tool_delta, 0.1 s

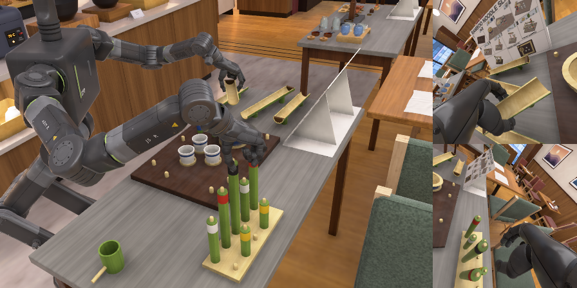R 29 521 723, 0 100 0, 90 0 44, 36, tips 14 21 124, 24 73 125, 6 72 126, -10 40 65, -21 39 60. L 21 658 1446, 0 100 8, -100 0 -5, 42, tips 15 -17 124, 23 -74 125, 6 -74 125, -10 -42 56, -22 -42 51. Base. Camera 801, -3 54 84, 100 6 0

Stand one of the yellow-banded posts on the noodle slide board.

R471488562501499494501t500500500i500500500m500500500r500500500l500500500 L501500500500500500485t501489498i499506499m500507498r499498499l501501500 B500500500
